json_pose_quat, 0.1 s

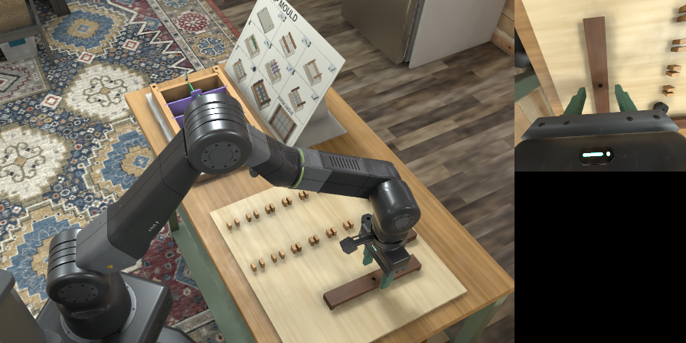R 274 -578 62, 0 0 -100, 74 67 0, 54. Base. Camera -395 -523 1084, 63 20 -75, 30 -96 -1
{"arm": {"position": [0.274, -0.578, 0.062], "rotation": [0.000, 0.403, 0.915, 0.000], "gripper": 0.054}, "base": [0.000, 0.000, 0.000]}

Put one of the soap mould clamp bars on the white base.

{"arm": {"position": [0.274, -0.578, 0.059]}}
